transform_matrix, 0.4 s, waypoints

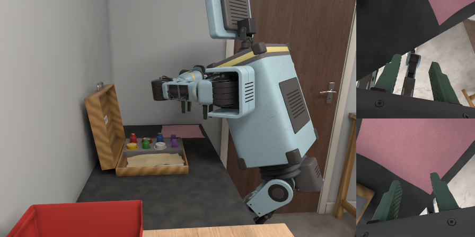R 501 -117 952, 0 -1 -100, -1 -100 1, 44. L 325 -82 953, 0 0 -100, -2 -100 0, 43. Base. Camera -383 1072 1332, 60 -75 -28, -78 -62 0
right matrix: 1.000 -0.015 0.001 0.501 -0.015 -1.000 -0.005 -0.117 0.001 0.005 -1.000 0.952; gripper: 0.044
left matrix: 1.000 -0.023 -0.002 0.325 -0.023 -1.000 0.000 -0.082 -0.002 0.000 -1.000 0.953; gripper: 0.043
base: 0.000 0.000 0.000

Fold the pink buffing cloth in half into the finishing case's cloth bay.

right matrix: 1.000 -0.015 0.000 0.501 -0.015 -1.000 -0.007 -0.116 0.001 0.007 -1.000 0.952
left matrix: 1.000 -0.021 -0.002 0.325 -0.021 -1.000 -0.001 -0.081 -0.002 0.001 -1.000 0.953
base: -0.002 -0.005 -0.044
